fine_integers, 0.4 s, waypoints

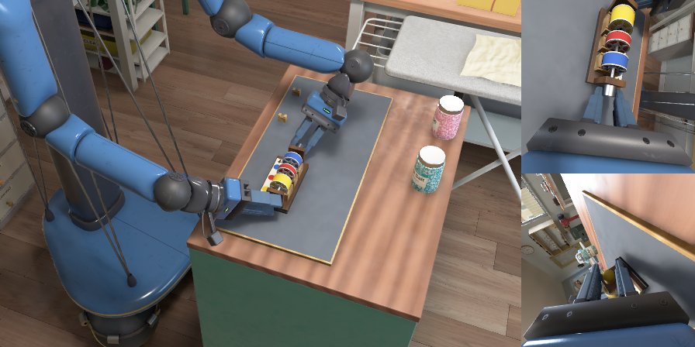R 551 -59 55, 67 62 -40, -45 -8 -89, 28. L 515 134 56, -29 -56 -78, -88 -16 44, 23. Base. Camera 974 -796 1069, -36 58 -73, 85 52 0
55090,-5941,5472,-17187,10177,-3726,2763,51515,13397,5563,19925,-14565,1314,2266,0,0,0

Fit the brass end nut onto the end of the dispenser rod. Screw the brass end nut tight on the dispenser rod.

55076,-5907,5403,-19392,13558,110,1231,51511,13346,5363,21410,-18613,7051,1032,-10,-10,-1
